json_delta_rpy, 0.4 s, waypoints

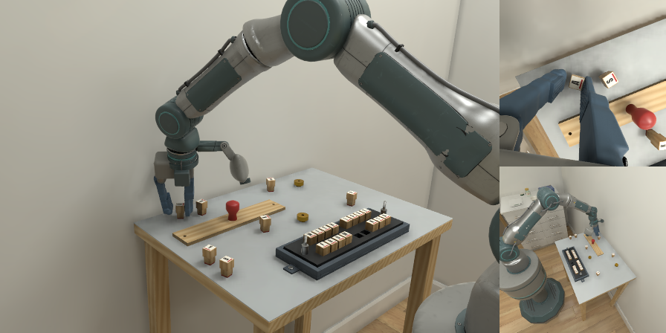R 745 -11 26, 20 -19 -96, -70 -72 0, 29. Camera -35 643 494, 63 -70 -34, -74 -67 2

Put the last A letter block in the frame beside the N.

{"arm": {"position": {"x": -0.1, "y": 0.6, "z": -1.2}, "grip": 0.00}}
